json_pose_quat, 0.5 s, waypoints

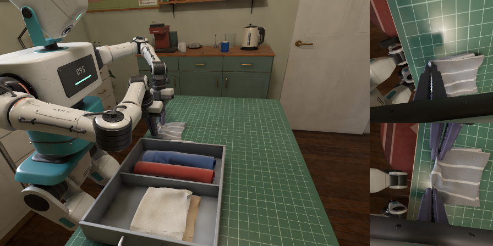R 338 109 16, 4 21 -98, 99 -12 2, 2. L 351 203 17, 0 -21 -98, 99 -13 3, 5. Base. Camera 586 -645 508, -12 86 -50, 99 11 -5
{"right": {"position": [0.338, 0.109, 0.016], "rotation": [0.066, -0.744, -0.659, -0.086], "gripper": 0.002}, "left": {"position": [0.351, 0.203, 0.017], "rotation": [0.079, 0.747, 0.656, -0.070], "gripper": 0.005}, "base": [0.000, 0.000, 0.000]}

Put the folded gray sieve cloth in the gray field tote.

{"right": {"position": [0.329, 0.110, 0.015], "rotation": [0.065, -0.746, -0.658, -0.085], "gripper": 0.005}, "left": {"position": [0.351, 0.204, 0.015], "rotation": [0.077, 0.747, 0.656, -0.072], "gripper": 0.006}, "base": [0.000, 0.000, -0.001]}
